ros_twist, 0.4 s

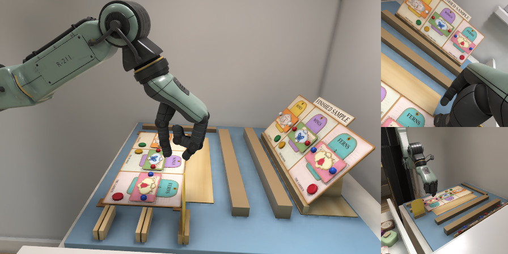R 571 -220 130, -13 4 -99, 93 -33 -14, 9, tips 19 37 149, 21 76 150, 8 52 89, -13 48 79. Camera 440 -684 378, 30 88 -37, 95 -31 4

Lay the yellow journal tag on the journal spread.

twist: {linear: {x: -0.020, y: -0.162, z: 0.084}, angular: {x: -0.10, y: -0.27, z: 0.00}}
gripper: {position: 0.009}
thumb: {thumb_x: 0.000, thumb_y: 0.000, thumb_z: 0.000}
index: {index_x: 0.000, index_y: 0.000, index_z: 0.000}
middle: {middle_x: 0.000, middle_y: 0.000, middle_z: 0.000}
ring: {ring_x: 0.000, ring_y: 0.000, ring_z: 0.000}
